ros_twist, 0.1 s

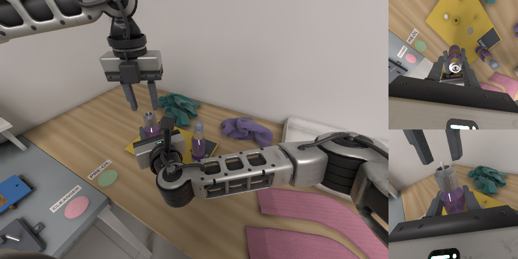R 402 220 1002, 75 64 -15, 65 -76 0, 43. L 406 226 1079, 0 0 -100, 31 -95 0, 41. Base. Head 15 42. Camera 121 21 1290, 72 19 -67, 25 -97 0

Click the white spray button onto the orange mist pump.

right_twist: {linear: {x: 0.000, y: 0.000, z: 0.000}, angular: {x: 0.00, y: 0.00, z: 0.00}}
right_gripper: {position: 0.033}
left_twist: {linear: {x: 0.054, y: 0.057, z: -0.078}, angular: {x: 0.00, y: 0.00, z: 1.40}}
left_gripper: {position: 0.041}
cmd_vel: {linear: {x: 0.000, y: 0.000}, angular: {z: 0.00}}
head: {pan: 0.00, tilt: 0.00}
